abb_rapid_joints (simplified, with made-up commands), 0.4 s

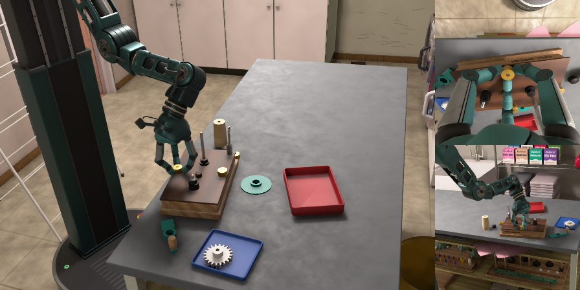R joints -4 26 62 -39 -96 -80, 509 -35 68, -1 1 -100, 12 99 1, 24, tips 0 -20 153, 18 10 153, -17 10 153. Torso joints 822. Base. Camera 1317 -667 747, -61 60 -52, 73 68 -7
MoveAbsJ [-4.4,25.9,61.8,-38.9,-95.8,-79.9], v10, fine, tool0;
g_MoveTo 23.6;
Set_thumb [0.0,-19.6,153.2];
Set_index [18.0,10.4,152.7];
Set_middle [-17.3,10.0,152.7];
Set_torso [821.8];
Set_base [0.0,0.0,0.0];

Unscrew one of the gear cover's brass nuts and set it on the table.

MoveAbsJ [-2.1,13.9,79.8,-30.2,-67.0,-128.3], v200, fine, tool0;
g_MoveTo 5.6;
Set_thumb [0.0,-1.9,143.5];
Set_index [-4.2,-2.3,139.3];
Set_middle [4.1,-2.0,139.3];
Set_base [-0.1,0.0,0.0];
